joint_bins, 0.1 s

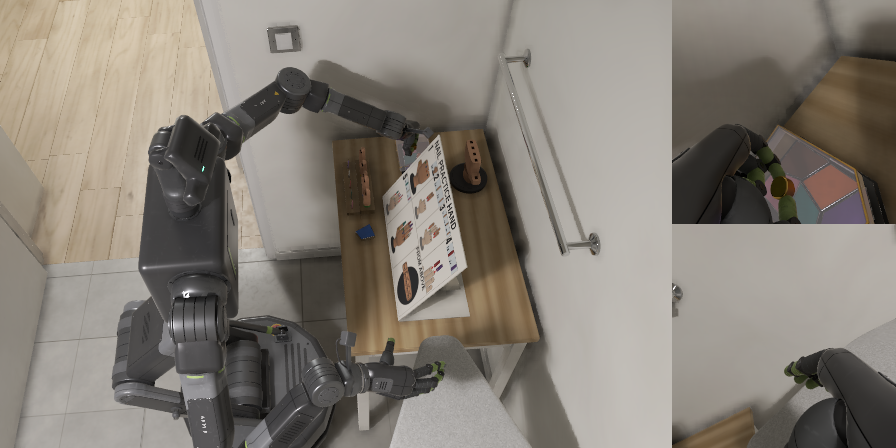R joints -1 47 14 137 -142 60 -93, 449 -283 294, 56 64 -52, 78 -62 8, 96, tips 15 -12 123, 21 106 124, 4 106 125, -13 107 122, -28 104 102. L joints 77 52 -101 64 50 -56 99, 587 498 47, 11 -7 -99, -46 -89 1, 6, tips 18 -31 106, 18 -61 108, 6 -45 63, -11 -43 56, -22 -42 51. Torso joints 290. Base. Camera 290 -790 1525, 2 57 -82, 99 -9 -5

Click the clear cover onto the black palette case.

128 128 128 128 128 128 128 255 128 128 128 128 128 128 128 128 128 128 128 128 128 128 128 128 127 128 125 130 129 124 0 128 128 128 128 128 128 128 128 128 128 128 128 128 128 128 128 128 128 128
